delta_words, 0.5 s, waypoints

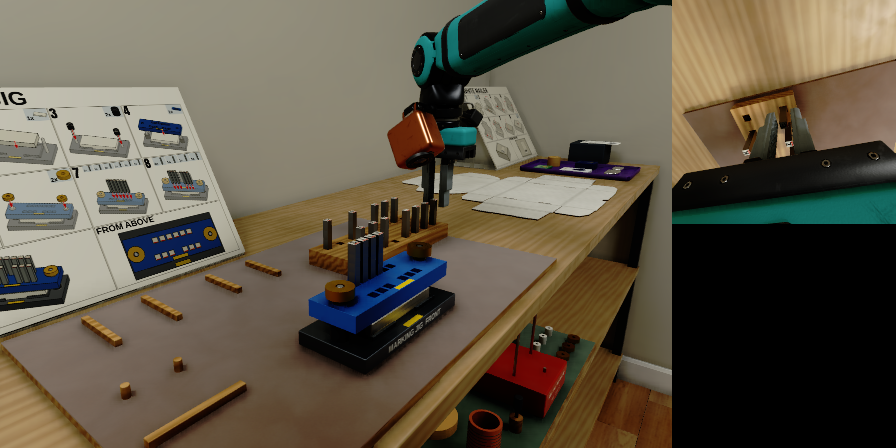R 171 180 772, 0 100 0, 76 0 -65, 19. Camera 258, 0 28 96, 100 1 0

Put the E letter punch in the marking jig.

R left 1 down 3
